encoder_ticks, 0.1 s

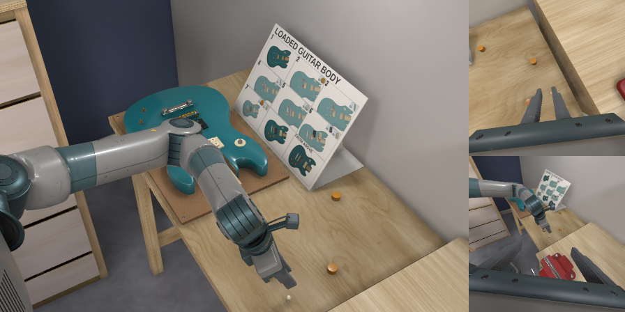R joints 75 37 -37 115 -79 86 -1, 552 -71 368, 14 73 -67, 98 -21 -3, 128. L joints 66 41 -66 120 -128 102 79, 625 219 85, 41 9 -91, 20 -98 -1, 25. Torso joints 695. Base. Camera 491 -440 1101, 2 72 -70, 100 -4 -1
2905,2466,1623,3354,1145,3032,2039,128,2795,2516,1297,3410,590,3206,2943,25,695,0,0,2048

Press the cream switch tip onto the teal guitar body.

2905,2466,1623,3354,1146,3031,2039,128,2771,2498,1278,3392,548,3179,2943,25,695,0,0,2048
